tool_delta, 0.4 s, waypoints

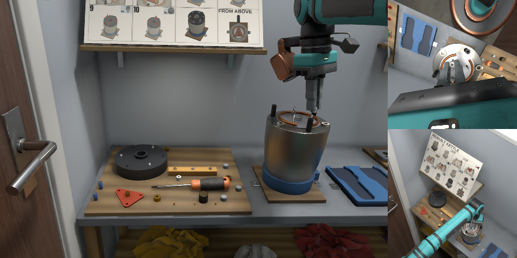R 292 208 631, 11 99 -13, -79 0 -61, 11. Base. Camera 451, 1 41 91, 100 -3 0

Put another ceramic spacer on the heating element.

R498500504500500500497 B500500500
